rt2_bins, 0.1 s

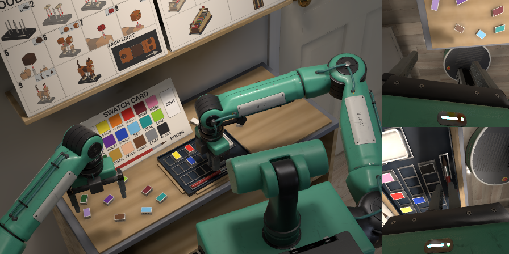R 504 2 54, -1 0 -100, -97 -23 1, 12. L 401 341 167, 0 0 -100, 0 -100 0, 110. Base. Camera -605 333 1331, 70 -17 -70, -32 -95 -8

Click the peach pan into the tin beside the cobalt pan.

0 139 115 128 128 128 123 153 128 128 128 128 128 128 0 128 128 128
